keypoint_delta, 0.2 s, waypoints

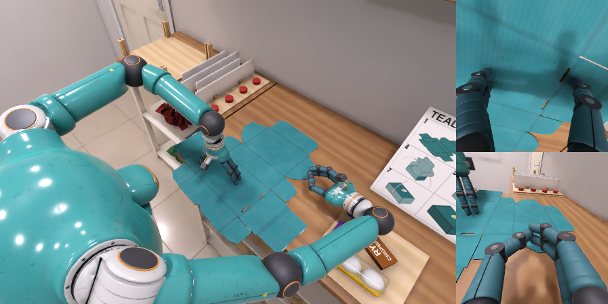R 243 715 510, -49 25 83, 82 -17 54, 0, tips 0 -6 145, 12 3 146, -12 3 146. L -61 769 567, 2 100 3, -86 0 51, 126, tips 0 75 146, 12 -72 147, -12 -74 147. Base. Camera 1646, -3 76 65, 100 4 0

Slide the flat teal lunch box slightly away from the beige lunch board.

R500500500t500501499i500499499m500499499 L500502498496499497501501505t500500500i500501500m500501500 B500500500
